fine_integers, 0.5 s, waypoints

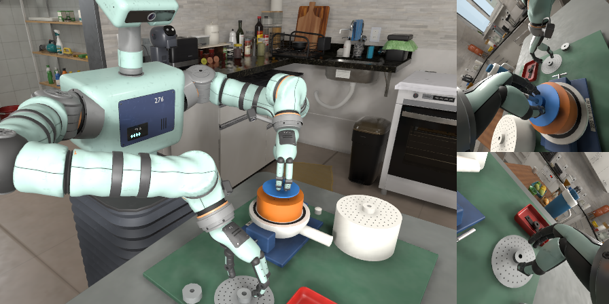R 582 -177 54, 0 0 -100, 100 0 0, 43, tips 13 11 104, 20 66 105, 5 67 105. L 525 25 145, 0 0 -100, -64 77 0, 20, tips 12 -21 105, 21 -54 106, 5 -53 105. Base. Camera 848 -534 491, -59 70 -40, 76 65 0
58216,-17724,5413,-22152,-22255,-22,4299,1308,1129,10431,2029,6634,10505,532,6743,10532,52482,2496,14450,-10718,29515,11,2016,1189,-2092,10469,2077,-5413,10555,468,-5323,10538,0,0,0

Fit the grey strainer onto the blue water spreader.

58190,-17694,2540,-22155,-22270,-18,2733,1315,1788,10432,2028,5782,10507,529,5792,10532,52456,2549,14699,-10713,29518,16,3607,1229,-1419,10467,2077,-6343,10552,470,-6298,10530,4,-7,-1
